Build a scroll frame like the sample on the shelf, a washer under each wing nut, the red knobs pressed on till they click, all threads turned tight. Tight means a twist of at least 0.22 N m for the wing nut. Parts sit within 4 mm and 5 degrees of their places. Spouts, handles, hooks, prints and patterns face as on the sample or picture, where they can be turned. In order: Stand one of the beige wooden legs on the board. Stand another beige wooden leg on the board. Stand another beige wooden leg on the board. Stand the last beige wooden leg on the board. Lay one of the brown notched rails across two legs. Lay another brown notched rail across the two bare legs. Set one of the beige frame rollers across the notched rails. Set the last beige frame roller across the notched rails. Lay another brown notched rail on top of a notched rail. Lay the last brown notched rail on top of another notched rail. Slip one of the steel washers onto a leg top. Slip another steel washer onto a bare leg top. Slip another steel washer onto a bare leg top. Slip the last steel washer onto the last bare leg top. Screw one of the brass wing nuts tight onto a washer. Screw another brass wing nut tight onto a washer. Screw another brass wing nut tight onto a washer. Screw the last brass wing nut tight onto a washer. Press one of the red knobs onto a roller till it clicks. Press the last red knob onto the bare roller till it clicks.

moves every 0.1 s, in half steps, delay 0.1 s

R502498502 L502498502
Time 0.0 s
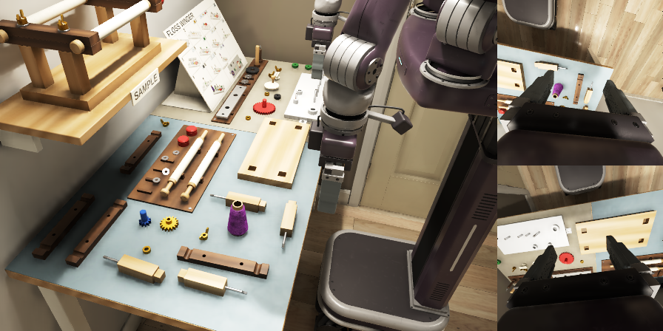C539 R548618509500600500474500403094e578498514 L533611375500600501474501403094e565497400

R508500515 L496504501496514503500
R517502538 L485512496491534507460
R527504563 L473522494486554512460
R536506582 L462528491480570515487
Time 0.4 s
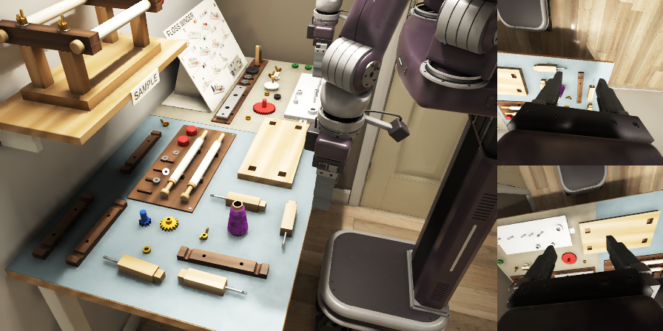C539 R550618514500600500474500403094e578497516 L531613374497600497459496409054e564497400

R539508593 L456534488474580516500
R542508595 L454536486472584516500
R541506593 L452536487469582512500
R539506589 L454534486467576511500
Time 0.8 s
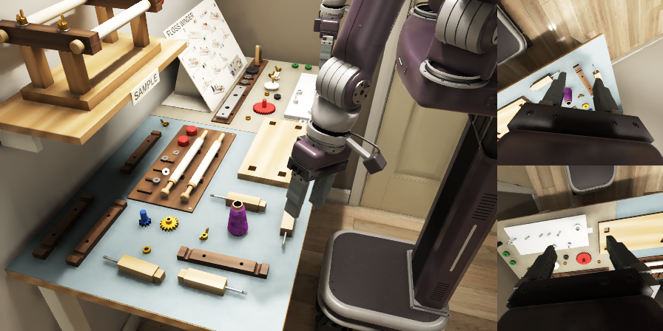C539 R559620535499600499474499403094e581497531 L520622371479597484415475454051e558504399

R536506584 L456532488467570509500
R535506576 L460528489467562507500
R532506572 L464526491466558505500
R533506576 L460530491468562502500
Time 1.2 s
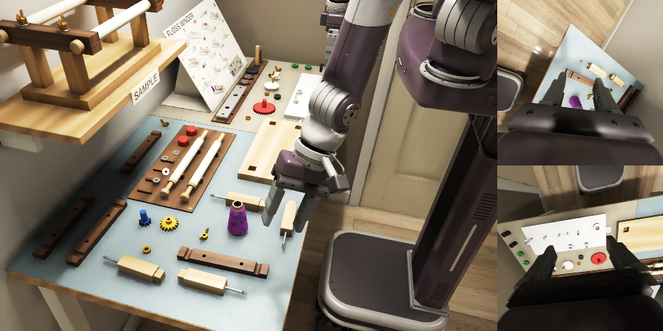C539 R565621549499600499474499404094e583497540 L512628369467592477406466498051e556511399

R536506586 L450538489465574499500
R536506584500500498500 L446544489465582499500
R533506576 L444548492470584500500
R524504555 L447548495476582501500
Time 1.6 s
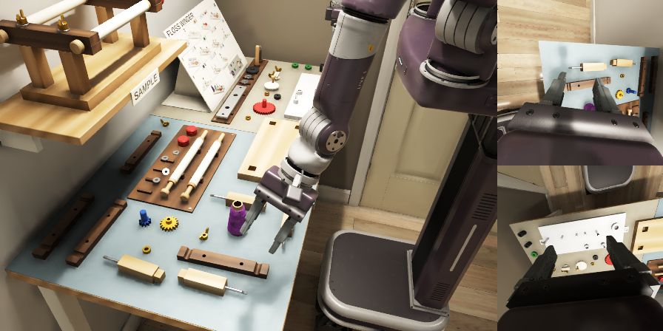C539 R572623566500600499474499403094e587499552 L501637367455586477421473555051e551521396

R512500527 L453544496480576503500
L459540498484570504500
L463536497487566506500
R502500500 L467534499488564504500
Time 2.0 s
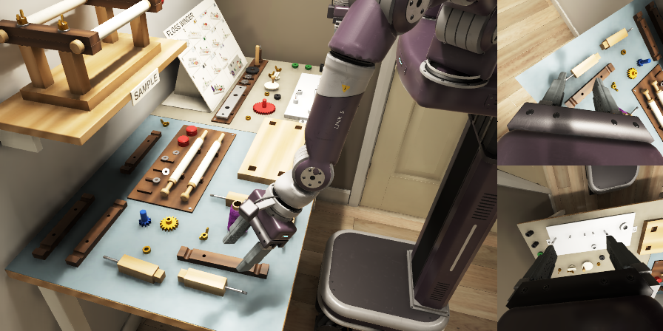C539 R574623571500600499474499403094e589500557 L491647366445583493461483590051e547533388

L474532500486560502500
L480532501486558500500
L484530502485556496500
L490526501485550494500
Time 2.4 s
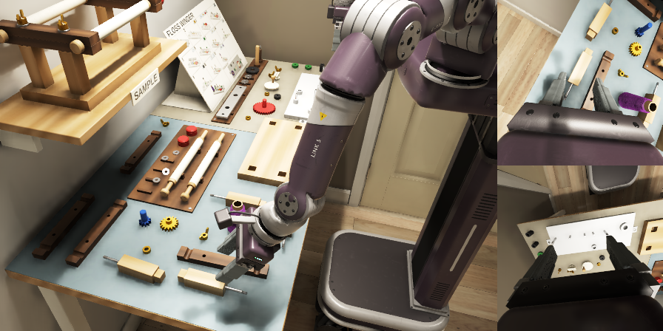C539 R574623571500600499474500403094e589500557 L485654366445583509504492600051e544544382

L494520501485540494500
L498512500489526495500
L500504502495512497500
hold
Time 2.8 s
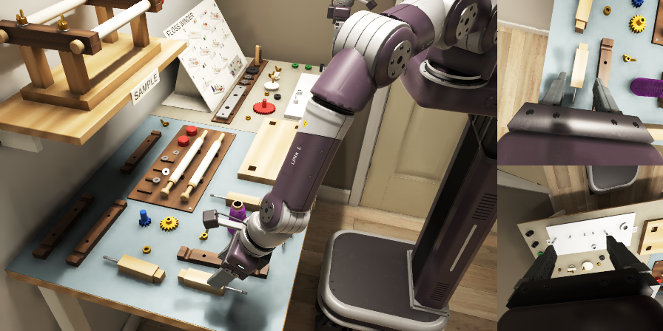C539 R574623571500600499474500403094e589500557 L484659366452587515529500596051e542550381

hold
hold
hold
Re498500500 Le519516518
R504498501 L502494502
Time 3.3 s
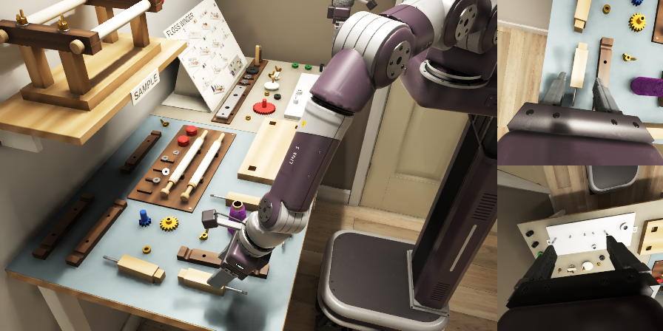C539 R574623571500600500474500403094e589500557 L484659367453587515529499596051e542550381

hold
hold
L502498502
hold
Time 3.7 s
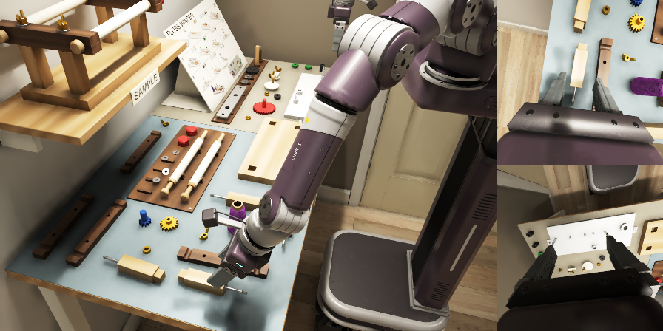C539 R574623571500600499474500404094e589500557 L484658367452587515529499596051e544552384

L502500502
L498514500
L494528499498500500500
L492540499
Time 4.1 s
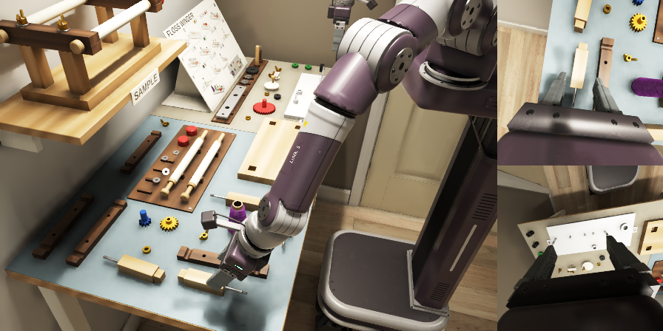C539 R574623571500600499474500403094e589500557 L483660367452587515529499596051e544553383

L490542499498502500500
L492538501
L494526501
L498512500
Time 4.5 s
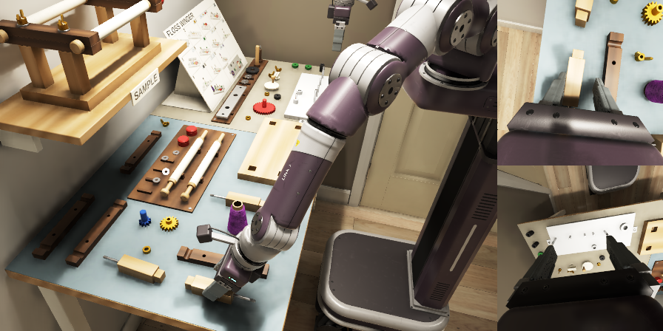C539 R574623571500600499474500404094e589500557 L481669367453587515530500595051e543563384

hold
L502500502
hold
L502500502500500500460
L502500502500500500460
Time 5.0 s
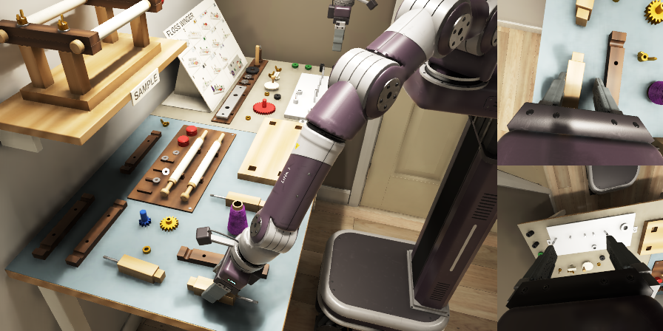C539 R574623571500600499474500403094e589500557 L480670366453587514530501595051e543565384

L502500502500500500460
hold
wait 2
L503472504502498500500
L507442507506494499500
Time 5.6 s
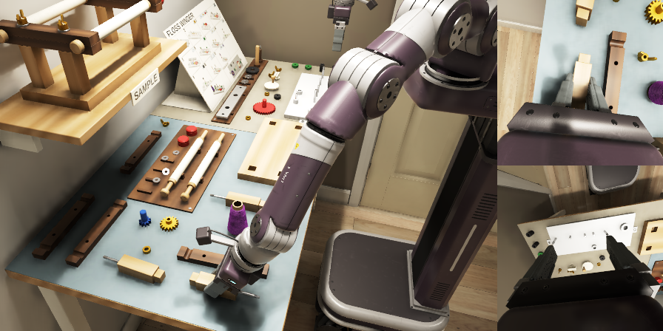C539 R574623571500600499474500403094e589500557 L481670366453587514530501595027e543565384

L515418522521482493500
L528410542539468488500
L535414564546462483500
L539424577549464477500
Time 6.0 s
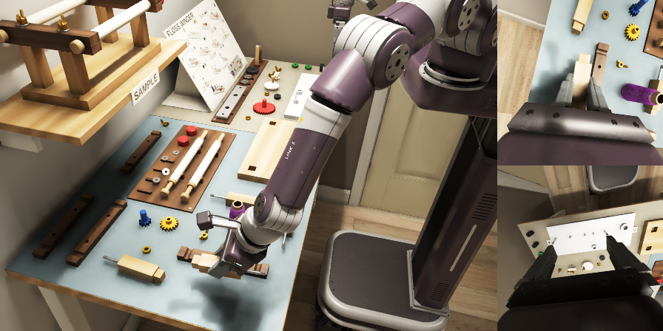C539 R574623571500600500474500404094e589500557 L483656371454586520517486598027e543549384

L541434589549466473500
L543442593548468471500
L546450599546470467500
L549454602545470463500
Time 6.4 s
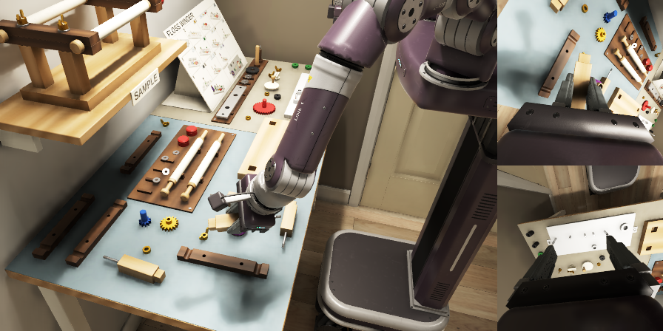C539 R574623571500600499474500403094e589500557 L491642388461584538487454588027e544535387

L549462604545472459500
L549468604545474457500
L549474604540478452500
L551480606537480448500
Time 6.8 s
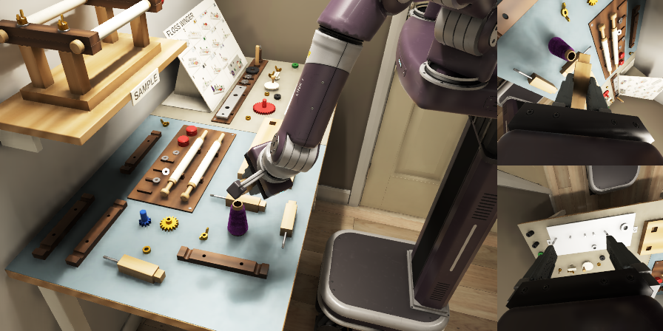C539 R574623571500600499474500403094e589500557 L501635409474578557455438565027e543528392

L551488606535482445500
L551494606532484441500
L549504604529486435500
L546516601525488432500
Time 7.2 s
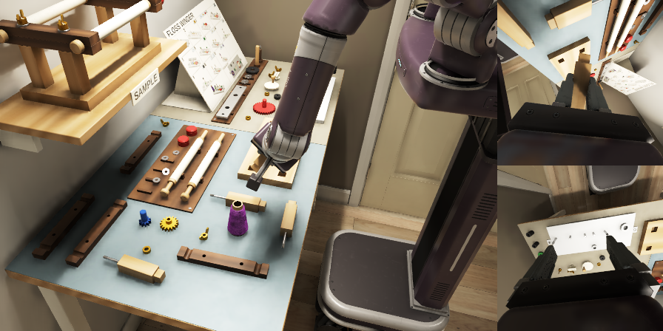C539 R574623571500600499474500403094e589500557 L511633430494569572425449542027e538528399

L543532589519490431500
L539544575513492434500
L527550551507492451500
L518548526503494467500
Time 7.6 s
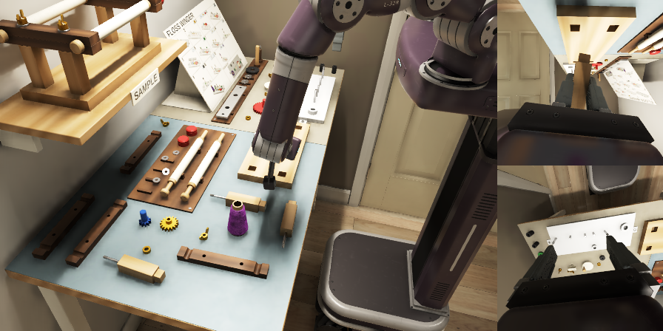C539 R574623571500600499474500403094e589500557 L519639449519555581406486531027e530541407

L509528509
L504508501499498496500
hold
hold
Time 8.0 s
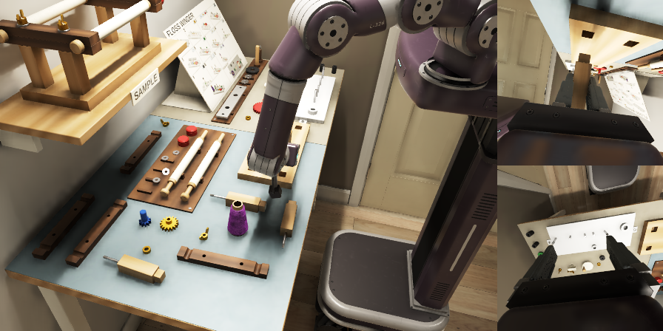C539 R574623571500600499474500404094e589500557 L522646453524550583404500528027e528550409

hold
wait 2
L502500498
hold
hold
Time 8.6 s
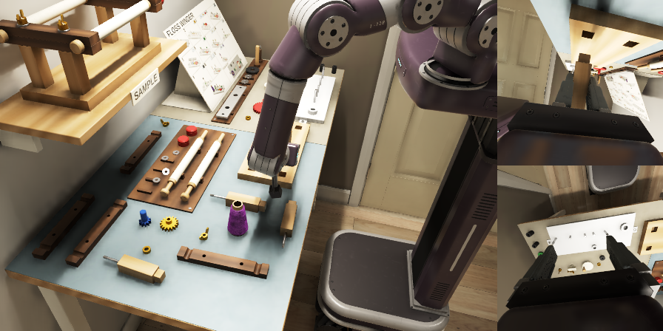C539 R574623571500600499474500403094e589500557 L522646453524551583404500528027e528550409

hold
L502496500
L502494502
L502492502
L502492502
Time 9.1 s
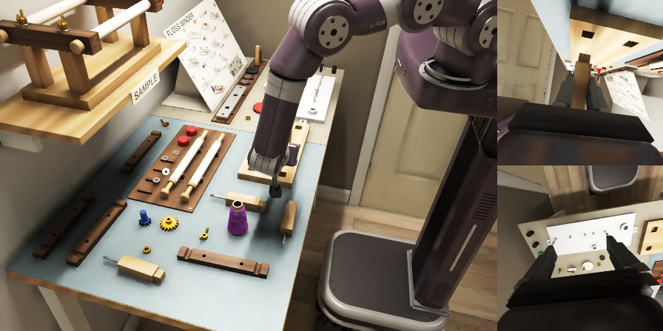C539 R574623571500600499474500403094e589500557 L522646453524551583404500528027e528550409

hold
L502500500
L500504500
L500508500
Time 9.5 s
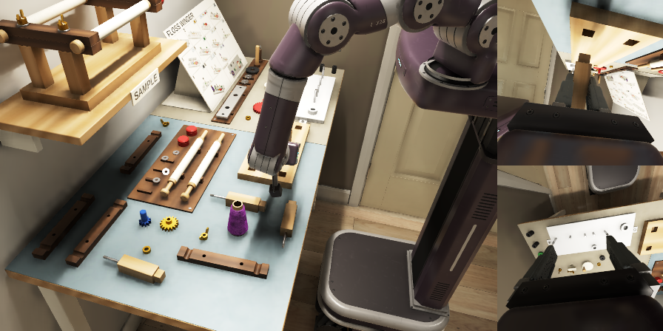C539 R574623571500600499474500404094e589500557 L522645453524551583404500528027e528550409

L502508500
L502508500
L502504500
hold
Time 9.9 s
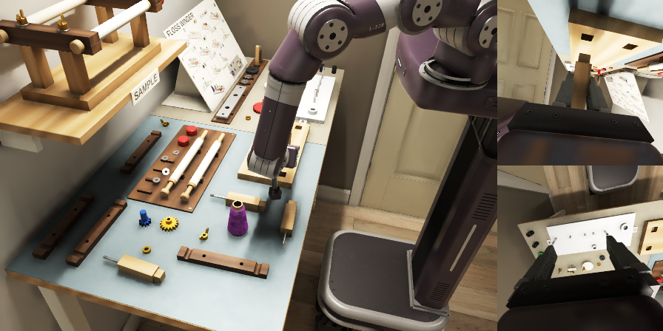C539 R574623571500600499474500404094e589500557 L521648453524551583404500528027e528552409

hold
L502506500
L502516500
L502520500
L502518500
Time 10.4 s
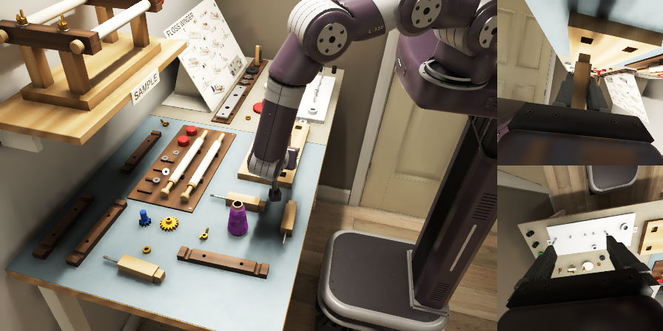C539 R574623571500600499474500403094e589500557 L522649453524551583404500528027e528554409

L502510500
L502500500
L502488500
L502482500500500500511
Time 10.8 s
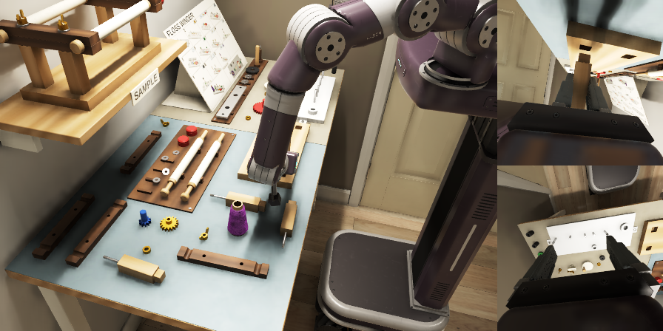C539 R574623571500600499474500403094e589500557 L521652453524551583404500528027e528556409

L502486500
hold
hold
L500496498
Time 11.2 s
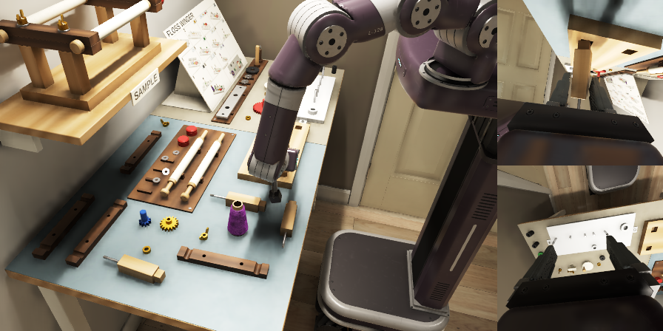C539 R574623571500600499474500403094e589500557 L522650453524551583404500528038e528554409

L495486480
L491474463
L489470451
L489470453
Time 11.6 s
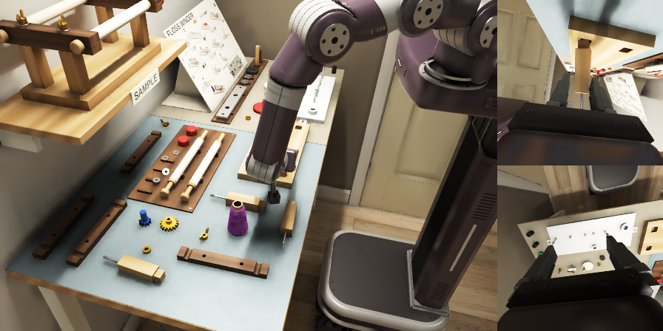C539 R574623571500600499474499403094e589500557 L520647449524551583404500528038e529552407

L494482471
L499492490
hold
hold
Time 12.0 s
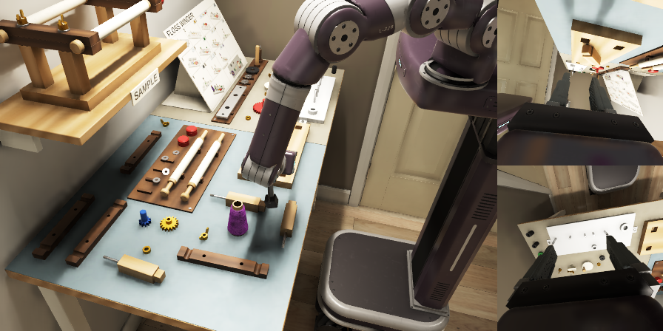C539 R574623571500600499474500404094e589500557 L518643442524551583404500528038e530550403

hold
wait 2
L504498501
hold
hold
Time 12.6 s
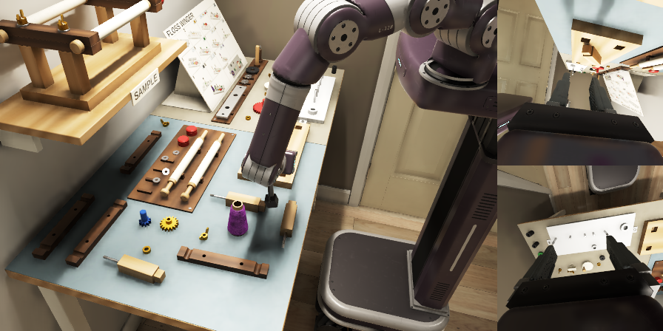C539 R574623571500600499474500403094e589500557 L519643442524551583404500528038e530550403

hold
R497502494505478503500 L500494500504484501500
R490504485507454507460 L498490498509468505500
R480506474509434509460 L497486496511454507500
R475508465512422510474 L495486495509446505500
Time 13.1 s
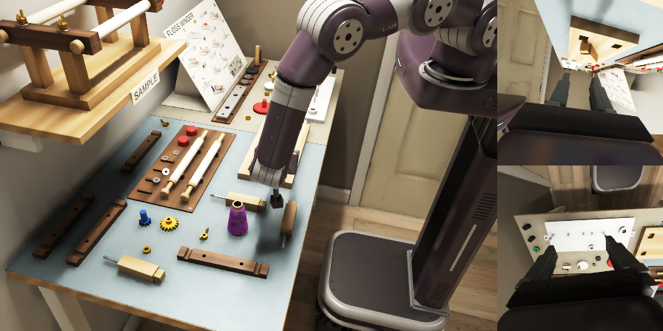C539 R573624570498600502489502401077e588500556 L518642442514548586402498517038e532549400

R468510460514416510500e474506475 L495486491503442504500
R466510456516414510500 L494486487494440501500
R465512454518414510500 L498488484486442500500
R465512452518414510500 L501490482477446497500
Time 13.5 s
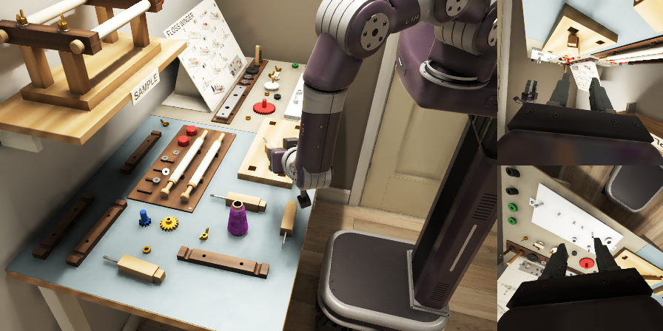C539 R566626562488599508546513412051e584501550 L517640440477547585403495477038e538544393

R463512451517414508500 L507490477465454493500
R461512449517412508500 L511492474456462490500
R460514445515412508500 L514492474452470489500
R460514443513412508500 L514490472448478487500
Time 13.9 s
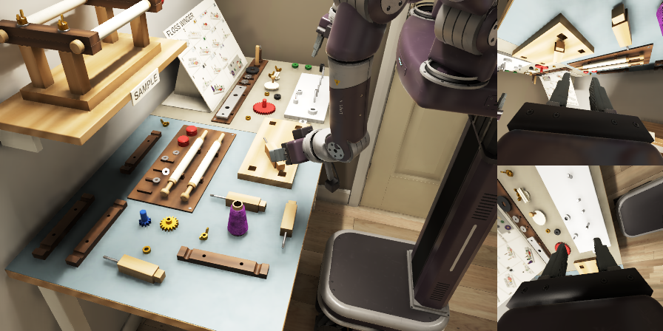C539 R558629551477597511588525459051e578504542 L518638435454565560416489447038e542531398

R457514439513412508500 L516484469447482485500
R457514435512414510500 L520482469449484481500e515430581
R456514433510416513500 L521478465455478478500e515436579
R454516432508416517500 L523472462462470475500
